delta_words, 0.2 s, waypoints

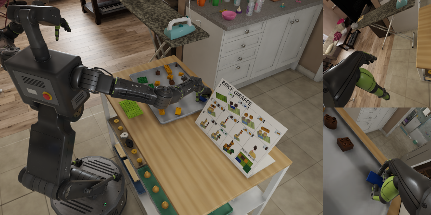R 249 1055 1189, 1 100 -1, 71 0 70, 15, tips 17 26 107, 17 68 108, 6 44 64, -10 41 57, -22 41 51. L -598 735 1427, 0 100 0, -36 0 -93, 96, tips 15 12 123, 21 -106 124, 4 -106 125, -13 -107 122, -28 -104 102. Base. Camera 1070, 0 69 73, 100 0 0

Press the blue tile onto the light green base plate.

R left 6 up 29 away 2 tipaway 0 close 15t501506498i501494498m500500500r500500499l500500500 L right 0 tipaway 0 B500500500
